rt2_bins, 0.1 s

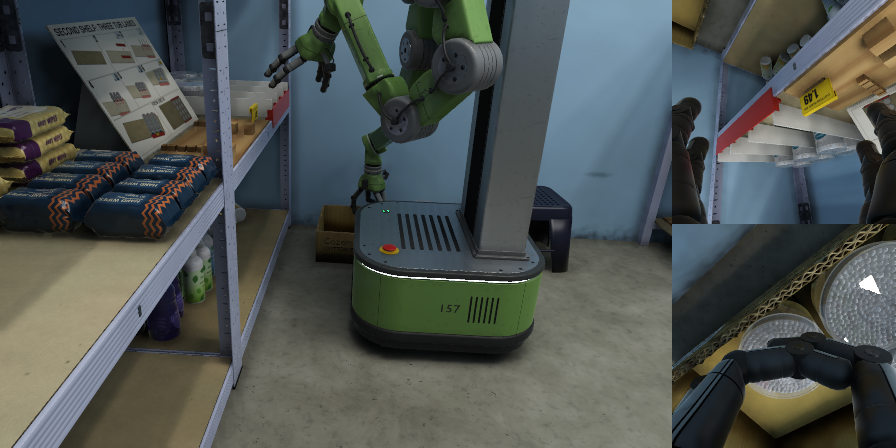R 179 -485 103, 0 0 -100, -81 58 0, 0, tips 18 27 95, 18 -3 120, -18 54 147, -18 -54 147. L 392 -85 610, 46 -43 -78, 79 59 13, 126, tips 18 74 147, 18 -74 147, -18 -74 147, -18 74 147. Base. Camera 222 1321 817, 4 -92 -39, -100 -6 3

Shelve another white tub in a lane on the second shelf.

0 128 128 125 128 128 128 255 128 128 128 128 128 128 128 128 128 128 128 128 128 128 128 128 128 128 0 128 128 128 128 128 128 128 128 128 128 128 128 128 128 128
